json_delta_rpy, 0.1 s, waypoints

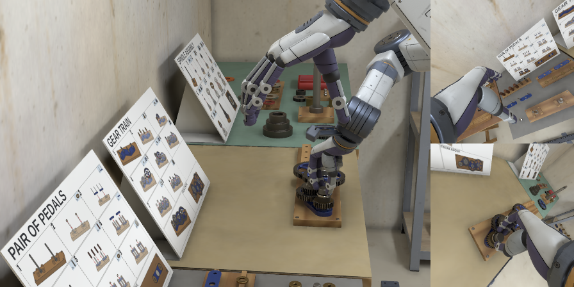R 391 -310 85, 0 0 -100, 52 -85 0, 24, tips 15 27 124, 24 65 125, 6 65 125, -10 42 56, -22 42 51. L 441 338 458, 0 0 -100, -100 0 0, 96, tips 15 12 123, 21 -106 124, 4 -106 125, -13 -107 122, -28 -104 102. Base. Camera 422 1222 727, 13 -93 -33, -99 -14 -2

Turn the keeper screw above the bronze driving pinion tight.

{"right": {"position": {"x": -0.6, "y": -0.9, "z": 0.4}, "rotation": {"roll": 0.0, "pitch": 0.0, "yaw": 29.8}, "grip": 0.29, "thumb": {"thumb_x": -0.1, "thumb_y": -2.4, "thumb_z": 0.1}, "index": {"index_x": 0.0, "index_y": 2.0, "index_z": 0.1}, "middle": {"middle_x": 0.0, "middle_y": 1.6, "middle_z": 0.1}, "ring": {"ring_x": 0.0, "ring_y": -0.5, "ring_z": 1.0}, "little": {"little_x": 0.5, "little_y": -0.4, "little_z": 0.4}}, "left": {"position": {"x": -0.6, "y": -0.4, "z": 0.0}}, "base": {"forward": 0.3, "left": 0.3, "turn_left": 0.0}}
